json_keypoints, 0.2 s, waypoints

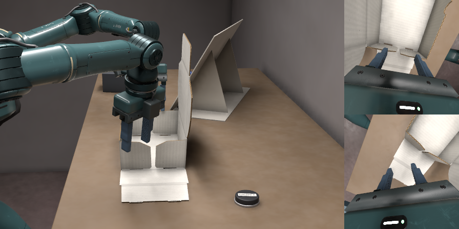R 458 -202 110, -10 18 -98, 70 71 6, 50. L 487 122 87, 0 -19 -98, -100 -1 0, 73. Base. Camera 477 -1212 500, 6 95 -31, 100 -6 0
{"right": {"points": [470.4, -223.9, 226.9, 434.1, -226.6, 107.4, 482.8, -176.8, 111.8]}, "left": {"points": [486.6, 143.9, 204.6, 440.6, 121.1, 86.6, 533.5, 122.0, 86.7]}, "base": [0.0, 0.0, 0.000]}

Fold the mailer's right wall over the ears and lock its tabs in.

{"right": {"points": [495.1, -258.0, 213.6, 466.2, -276.4, 93.5, 501.2, -216.1, 96.1]}, "left": {"points": [484.7, 142.8, 189.1, 438.3, 121.4, 70.9, 531.9, 122.2, 71.1]}, "base": [0.1, 0.0, 0.000]}
